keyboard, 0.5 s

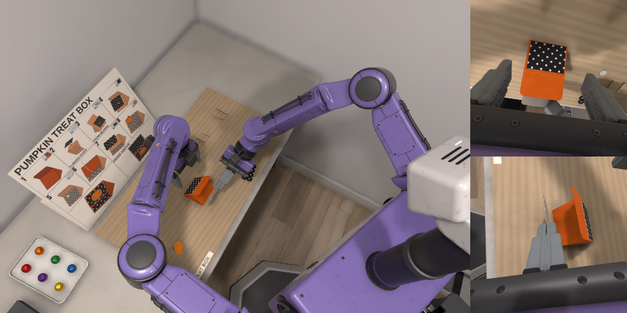R 32 982 414, -48 72 -50, -85 -25 46, 0. L -74 950 440, 15 99 -8, 48 0 88, 94. Base. Camera 1074, 7 88 46, 100 -8 0

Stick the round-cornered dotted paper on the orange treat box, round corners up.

R> a19 f15 w10 i7 j13
